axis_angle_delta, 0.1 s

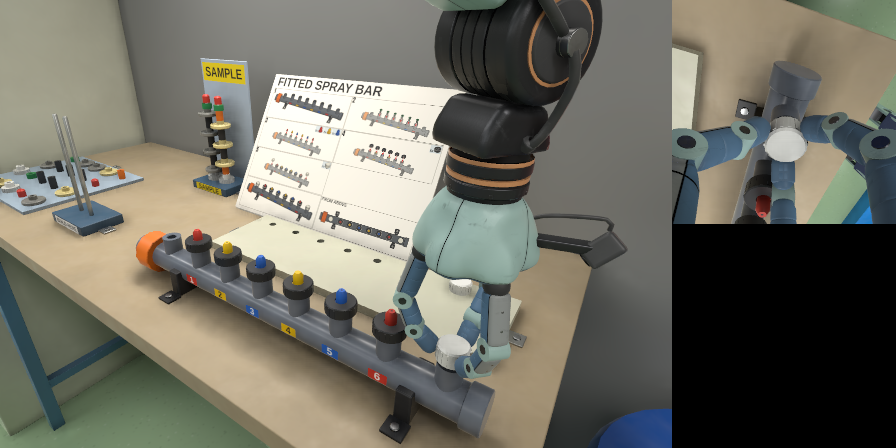R 414 -212 97, 0 1 -100, -98 22 1, 25, tips 0 -19 146, 18 11 146, -18 10 147. Base. Camera 118 -289 353, 73 52 -43, 58 -81 1

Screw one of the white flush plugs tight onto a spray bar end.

position: 0.0 -0.1 -0.1; rotation: -0.05 0.08 -1.00 5.5; gripper: 2.4; thumb: 0.0 -0.1 0.0; index: 0.1 0.0 0.0; middle: -0.1 0.1 0.0
base: 0.0 0.0 0.0
